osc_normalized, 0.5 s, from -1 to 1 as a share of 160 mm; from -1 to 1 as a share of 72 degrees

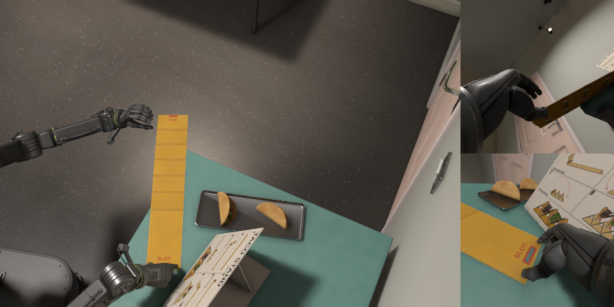R 650 65 13, -8 41 -91, 98 18 -1, 40, tips 13 4 104, 12 76 105, 5 37 63, -8 33 56, -18 33 50. L 492 539 4, 98 -20 1, 1 1 -100, 26, tips 12 -20 104, 17 -58 106, 3 -59 105, -11 -59 102, -23 -61 92. Base. Camera 931 -433 1592, -8 49 -87, 99 17 0

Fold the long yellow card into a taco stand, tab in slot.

[0.000, 0.000, 0.000, 0.000, 0.000, 0.000, 0.35, 0.007, -0.001, -0.002, 0.000, -0.006, 0.000, 0.000, 0.000, 0.000, 0.000, 0.000, 0.000, 0.000, 0.000, 0.000, 0.149, 0.037, -0.001, -0.001, 0.002, 0.003, 0.36, 0.000, 0.000, 0.000, 0.000, 0.000, 0.000, 0.000, 0.000, 0.000, 0.000, 0.000, 0.000, 0.000, 0.000, 0.000, 0.000, 0.000, 0.000]
